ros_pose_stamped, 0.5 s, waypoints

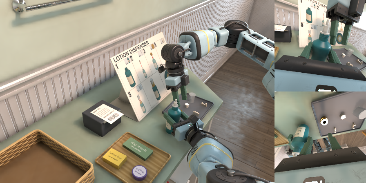R 438 -340 106, -27 15 -95, -50 -87 0, 52. L 473 -274 83, 57 -82 1, -82 -57 1, 50. Base. Camera 546 466 664, 8 -83 -55, -99 -11 2
right_pose: {position: {x: 0.4383, y: -0.3403, z: 0.1060}, orientation: {x: -0.954, y: 0.255, z: 0.150, w: 0.039}}
right_gripper: {position: 0.0523}
left_pose: {position: {x: 0.4731, y: -0.2736, z: 0.0833}, orientation: {x: 0.626, y: -0.324, z: 0.628, w: 0.330}}
left_gripper: {position: 0.0502}
base: {forward: 0.0000, left: 0.0000, turn_left: 0.000}

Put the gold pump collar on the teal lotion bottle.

right_pose: {position: {x: 0.4362, y: -0.3670, z: 0.0667}, orientation: {x: -0.997, y: -0.076, z: 0.007, w: -0.003}}
left_pose: {position: {x: 0.4731, y: -0.2735, z: 0.0822}, orientation: {x: 0.626, y: -0.324, z: 0.628, w: 0.331}}
left_gripper: {position: 0.0407}
